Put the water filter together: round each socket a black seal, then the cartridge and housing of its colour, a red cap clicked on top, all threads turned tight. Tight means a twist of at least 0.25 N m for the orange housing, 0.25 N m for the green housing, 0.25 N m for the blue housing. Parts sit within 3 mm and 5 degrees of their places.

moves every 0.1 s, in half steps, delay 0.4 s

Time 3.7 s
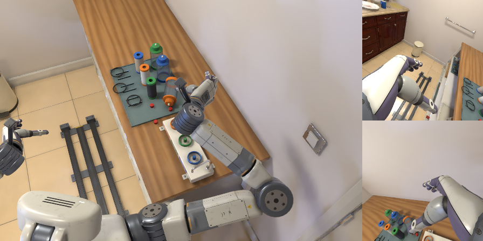C554 R511696431466548581589488544096t515488623i521606624m504606625r487607622l472604602e565710333 L370727404536560572591493460096t515512623i521394624m504394625r487393622l472396602e313739327

hold
R500496500 L500496500
R500488500e500488500 L500488500e500488500
R500476500e500474500 L500476500e500476500
R500464500e501460498 L500464500e500462500
R500454500e499456502 L500454500e500454500
R500444500e500456506 L500442500e501448503
R500444500e500454506 L500444500e501448503
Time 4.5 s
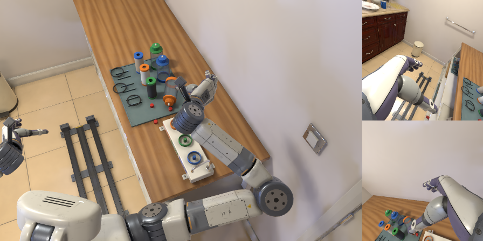C554 R511693431466548581589488544096t515488623i521606624m504606625r487607622l472604602e565708334 L370724405536560572591493460096t515512623i521394624m504394625r487393622l472396602e313737327

R500446500e499450502 L500446500e501448503
R500452500e500452500 L500452500e500452500
R500452500e500454500 L500452500e500452500
R500456500e500456500 L500458500e500456500
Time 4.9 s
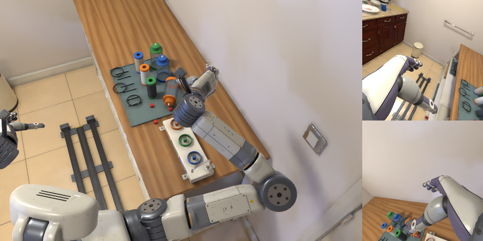C554 R511683431466548581589488544096t515488623i521606624m504606625r487607622l472604602e565699335 L370714405536560572591493460096t515512623i521394624m504394625r487393622l472396602e313727328

R500458500e501456498 L500460500e500458500
R500458500e500456500 L500458500e500458500
R498456499e500454500 L500454500e500454500
R498454499e500454500 L500454500e500454500
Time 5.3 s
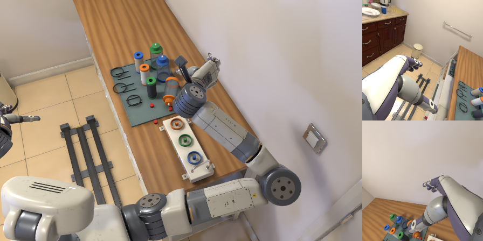C554 R511674431466548581589488544096t515488623i521606624m504606625r487607622l472604602e565690335 L370705405536560572591493460096t515512623i521394624m504394625r487393622l472396602e313718328

R500456500e500456500 L500456500e500456500
R502456501e500458500 L500458500e500458500
R500460500e501458498 L500460500e500458500
R500460500e501458498 L500460500e500460500
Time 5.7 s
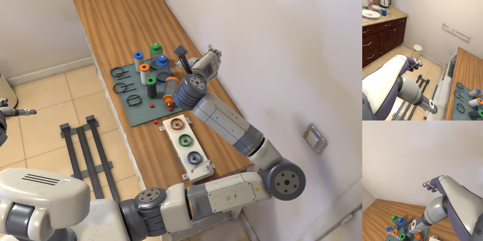C554 R511664431466548581589488544096t515488623i521606624m504606625r487607622l472604602e565681335 L370695405536560572591493460096t515512623i521394624m504394625r487393622l472396602e313709328

R500460500e500458500 L500458500e500458500
R500458500e501456498 L500458500e500458500
R500466500e501456496 L500466500e499462497
R500476500e501462492 L500476500e497470495
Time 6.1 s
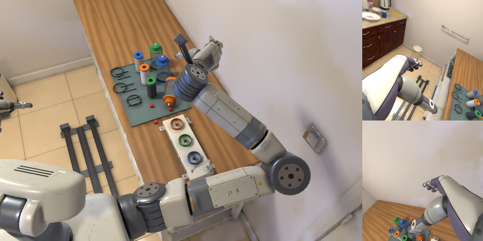C554 R511656431466548581589488544096t515488623i521606624m504606625r487607622l472604602e565672334 L370687405536560572591493460096t515512623i521394624m504394625r487393622l472396602e313701328

hold
R500496500
hold
hold
